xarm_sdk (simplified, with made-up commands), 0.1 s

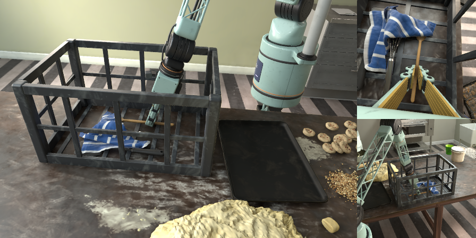R 680 540 28, 33 -2 -95, -5 -100 0, 10. Camera 538 1450 691, 2 -81 -58, -100 -5 3
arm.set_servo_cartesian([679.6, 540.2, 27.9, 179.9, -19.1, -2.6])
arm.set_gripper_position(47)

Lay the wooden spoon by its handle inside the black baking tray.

arm.set_servo_cartesian([673.2, 541.0, 33.9, 180.1, -18.4, -2.6])
arm.set_gripper_position(2)
